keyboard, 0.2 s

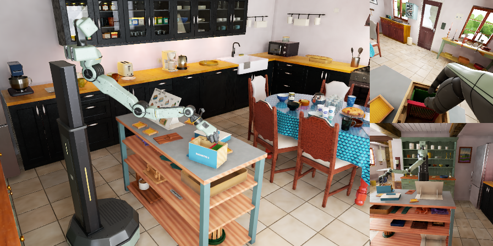R 191 841 1702, 30 93 20, 67 -6 -74, 3, tips 19 40 149, 22 72 150, 8 52 87, -13 48 78. Base. Camera 1007, 0 39 92, 100 1 0

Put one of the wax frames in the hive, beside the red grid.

> x1 middle 0 0 2 ring 0 0 1
